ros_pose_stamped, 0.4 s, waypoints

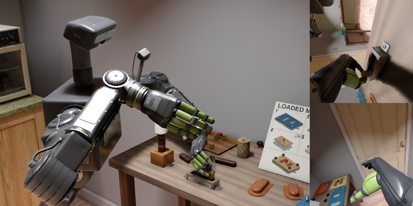R 417 -285 442, 78 35 -53, 49 -86 15, 96, tips 15 -12 123, 21 106 124, 4 106 125, -13 107 122, -28 104 102. L 424 148 54, 63 -39 -67, 55 84 4, 6, tips 16 -32 124, 15 -62 125, 7 -45 63, -10 -43 56, -22 -41 51. Base. Camera 493 -1221 810, -18 93 -33, 98 18 -4
right_pose: {position: {x: 0.4172, y: -0.2851, z: 0.4417}, orientation: {x: -0.835, y: -0.257, z: -0.483, w: 0.060}}
right_gripper: {position: 0.0960}
right_thumb: {thumb_x: 0.0149, thumb_y: -0.0121, thumb_z: 0.1231}
right_index: {index_x: 0.0211, index_y: 0.1057, index_z: 0.1242}
right_middle: {middle_x: 0.0039, middle_y: 0.1063, middle_z: 0.1253}
right_ring: {ring_x: -0.0125, ring_y: 0.1067, ring_z: 0.1216}
right_little: {little_x: -0.0282, little_y: 0.1044, little_z: 0.1022}
left_pose: {position: {x: 0.4237, y: 0.1484, z: 0.0543}, orientation: {x: 0.268, y: 0.873, z: -0.101, w: 0.394}}
left_gripper: {position: 0.0063}
left_thumb: {thumb_x: 0.0160, thumb_y: -0.0324, thumb_z: 0.1245}
left_index: {index_x: 0.0153, index_y: -0.0623, index_z: 0.1253}
left_middle: {middle_x: 0.0068, middle_y: -0.0451, middle_z: 0.0626}
left_ring: {ring_x: -0.0103, ring_y: -0.0427, ring_z: 0.0556}
left_little: {little_x: -0.0218, little_y: -0.0414, little_z: 0.0510}
base: {forward: 0.0000, left: 0.0000, turn_left: 0.000}

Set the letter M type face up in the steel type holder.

right_pose: {position: {x: 0.4175, y: -0.2852, z: 0.4415}, orientation: {x: -0.835, y: -0.257, z: -0.483, w: 0.061}}
right_thumb: {thumb_x: 0.0149, thumb_y: -0.0120, thumb_z: 0.1231}
left_pose: {position: {x: 0.4238, y: 0.1456, z: 0.0506}, orientation: {x: 0.270, y: 0.872, z: -0.094, w: 0.398}}
left_gripper: {position: 0.0000}
left_thumb: {thumb_x: 0.0170, thumb_y: -0.0514, thumb_z: 0.1175}
left_index: {index_x: 0.0184, index_y: -0.0442, index_z: 0.1193}
left_middle: {middle_x: 0.0068, middle_y: -0.0447, middle_z: 0.0629}
left_ring: {ring_x: -0.0105, ring_y: -0.0430, ring_z: 0.0552}
left_little: {little_x: -0.0212, little_y: -0.0409, little_z: 0.0516}
